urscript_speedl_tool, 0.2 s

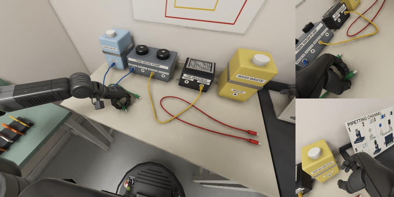R 442 270 225, -31 76 57, 93 13 34, 28, tips 15 25 125, 24 68 125, 6 69 125, -10 40 66, -22 39 59. L -138 467 306, 5 100 -5, -81 1 -59, 22, tips 15 -28 124, 23 -65 125, 6 -66 125, -10 -40 66, -22 -39 59. Base. Head 12 46. Camera 482, -2 80 60, 100 3 0

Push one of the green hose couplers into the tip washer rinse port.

speedl(in_tool([0.000, 0.000, 0.000, 0.00, 0.00, 0.00]), a=5) # right
rq_move(180) # right
set_thumb([0.000, 0.000, 0.000]) # right
set_index([0.000, 0.000, 0.000]) # right
set_middle([0.000, 0.000, 0.000]) # right
set_ring([0.000, 0.000, 0.000]) # right
set_little([0.000, 0.000, 0.000]) # right
speedl(in_tool([0.000, 0.000, 0.000, 0.00, 0.00, 0.00]), a=5) # left
rq_move(215) # left
set_thumb([0.001, -0.016, 0.000]) # left
set_index([0.000, 0.019, 0.000]) # left
set_middle([0.000, 0.007, -0.004]) # left
set_ring([0.000, 0.000, 0.000]) # left
set_little([0.000, 0.000, 0.000]) # left
set_base([0.000, 0.000, 0.00])
set_head([0.00, 0.00])
